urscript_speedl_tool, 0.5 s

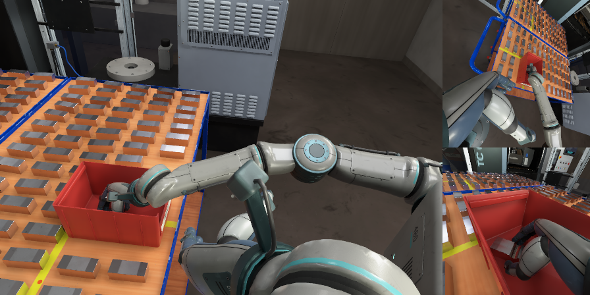R -248 626 476, -43 86 -26, -52 0 86, 42, tips 15 19 122, 24 76 123, 7 76 123, -9 30 77, -18 32 69. L 30 300 233, 23 37 90, 76 -64 8, 93, tips 15 10 122, 21 -103 119, 4 -105 123, -13 -106 119, -28 -102 98. Camera 1539, 5 62 78, 100 -8 0

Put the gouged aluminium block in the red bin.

speedl(in_tool([0.074, -0.003, -0.130, 0.00, 0.00, 0.00]), a=5) # right
rq_move(137) # right
set_thumb([0.000, -0.006, 0.000]) # right
set_index([0.000, 0.004, 0.000]) # right
set_middle([0.000, 0.006, 0.000]) # right
set_ring([0.000, 0.000, 0.000]) # right
set_little([0.000, 0.000, 0.000]) # right
speedl(in_tool([0.000, 0.000, 0.000, 0.00, 0.00, 0.00]), a=5) # left
rq_move(0) # left
set_thumb([0.000, 0.000, 0.000]) # left
set_index([0.000, 0.000, 0.000]) # left
set_middle([0.000, 0.000, 0.000]) # left
set_ring([0.000, 0.000, 0.000]) # left
set_little([0.000, 0.000, 0.000]) # left
